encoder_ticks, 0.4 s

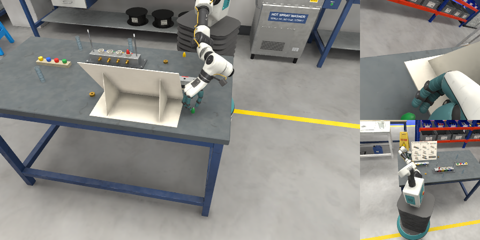R joints 49 54 46 0 -95 79, 362 -774 892, 0 0 -100, -49 -87 0, 23, tips 15 28 125, 23 66 126, 6 65 126, -10 40 66, -22 39 59. Torso joints 259. Base. Camera 807 -1505 1663, -41 57 -71, 81 59 1
2606,2659,2572,2047,965,2947,23,15,28,125,23,66,126,6,65,126,-10,40,66,-22,39,59,259,0,0,2048

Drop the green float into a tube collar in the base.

2602,2645,2541,2036,999,2959,22,15,28,125,23,66,126,6,65,126,-10,40,65,-21,40,60,259,0,0,2048
